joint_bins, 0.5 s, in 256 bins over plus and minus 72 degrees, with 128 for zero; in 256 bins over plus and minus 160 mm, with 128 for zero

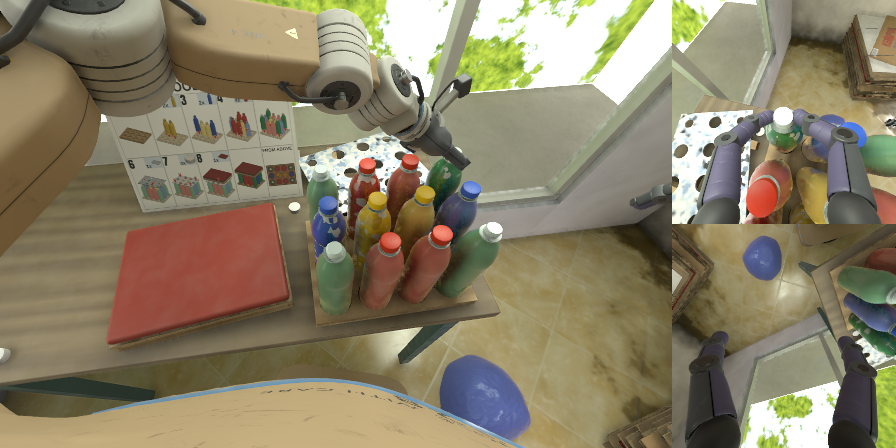R joints 159 54 -135 120 -84 29 70, 332 -405 1127, 14 -5 -99, 29 96 0, 126, tips 0 -74 146, 0 74 147. L joints 104 -7 -113 70 -24 -1 -152, 516 -156 1042, 40 -65 -65, -85 -52 0, 19, tips 0 18 146, 0 -18 146. Torso joints 527. Base. Head 7 55. Camera 92 6 1386, 57 8 -82, 13 -99 0

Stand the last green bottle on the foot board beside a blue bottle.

128 128 128 128 128 128 128 255 128 128 128 128 128 128 125 128 126 127 130 126 127 9 128 129 129 128 126 129 128 128 128 128 128 128
